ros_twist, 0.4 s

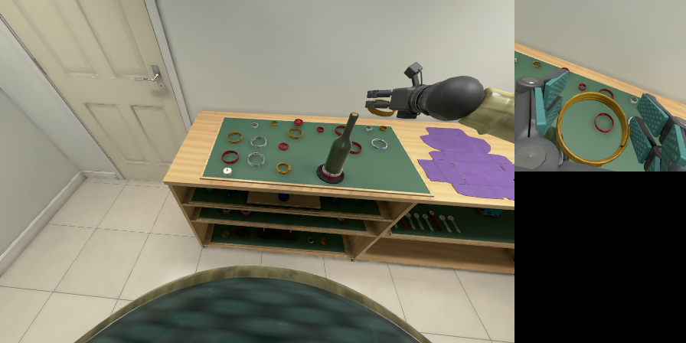R 752 -348 375, 88 9 -47, 10 -100 0, 82. Base. Camera 128 5 689, 67 6 -74, 8 -100 0

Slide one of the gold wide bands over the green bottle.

twist: {linear: {x: 0.010, y: 0.158, z: -0.012}, angular: {x: -0.01, y: -0.01, z: 0.45}}
gripper: {position: 0.081}
cmd_vel: {linear: {x: 0.000, y: 0.000}, angular: {z: 0.000}}
